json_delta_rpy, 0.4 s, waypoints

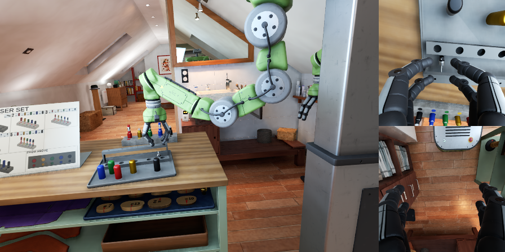R 356 -155 128, 0 0 -100, 0 100 0, 126, tips 18 -74 147, 18 74 147, -18 74 147, -18 -74 147. L 269 578 90, 9 2 -100, -20 98 0, 29, tips 18 22 146, 18 -23 147, -18 -23 146, -18 23 147. Base. Camera -585 448 369, 97 -1 -25, -3 -100 -7

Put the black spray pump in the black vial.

{"right": {"position": {"x": -0.2, "y": -0.5, "z": -0.4}, "rotation": {"roll": 0.1, "pitch": 0.0, "yaw": 0.0}}, "left": {"position": {"x": 0.1, "y": 0.0, "z": -0.1}, "rotation": {"roll": 0.0, "pitch": 0.0, "yaw": 0.1}, "grip": 0.59, "thumb": {"thumb_x": 0.0, "thumb_y": 28.9, "thumb_z": 1.2}, "index": {"index_x": 0.0, "index_y": -18.9, "index_z": 2.2}, "middle": {"middle_x": 0.0, "middle_y": 3.0, "middle_z": 0.0}, "ring": {"ring_x": 0.0, "ring_y": -3.0, "ring_z": 0.0}}, "base": {"forward": -0.3, "left": 0.0, "turn_left": 0.0}}
